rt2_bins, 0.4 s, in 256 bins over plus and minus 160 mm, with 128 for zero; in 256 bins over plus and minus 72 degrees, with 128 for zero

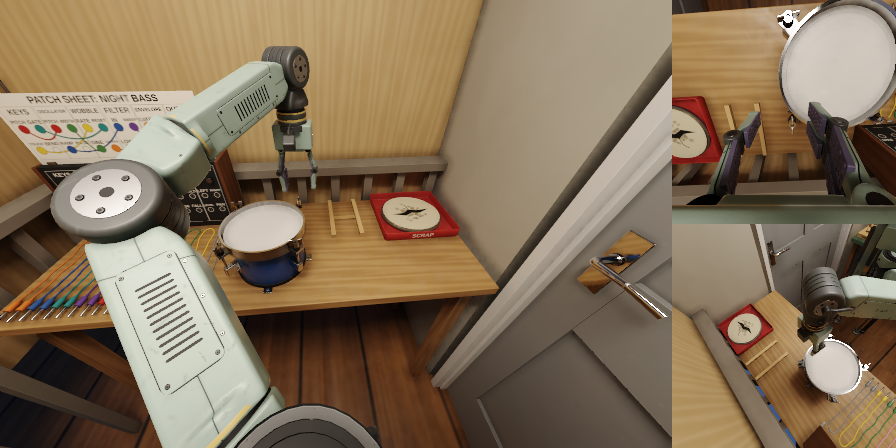R 770 -76 250, 0 0 -100, 25 97 0, 60. Head -16 39. Camera 238 -24 533, 75 -21 -63, -28 -96 0

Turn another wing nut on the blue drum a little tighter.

1 128 128 128 128 128 128 127 128 128
